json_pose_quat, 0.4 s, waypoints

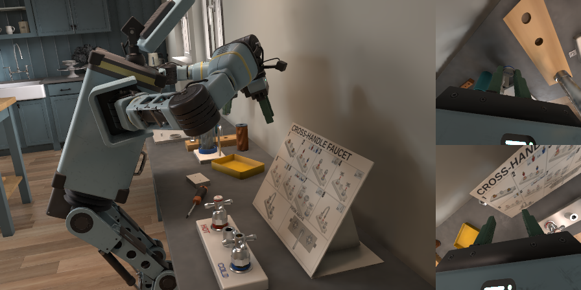R 465 -354 308, 29 -7 -96, -39 -92 -5, 56. L 551 497 150, -10 14 -98, -80 -60 0, 23. Base. Camera 63 -1418 570, 21 93 -29, 97 -24 -7
{"right": {"position": [0.465, -0.354, 0.308], "rotation": [0.006, 0.969, -0.198, 0.149], "gripper": 0.056}, "left": {"position": [0.551, 0.497, 0.150], "rotation": [0.041, -0.891, 0.446, 0.078], "gripper": 0.023}, "base": [0.000, 0.000, 0.000]}

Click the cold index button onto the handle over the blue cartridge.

{"right": {"position": [0.466, -0.354, 0.307]}, "left": {"position": [0.552, 0.496, 0.150], "gripper": 0.000}, "base": [-0.006, -0.056, 0.000]}
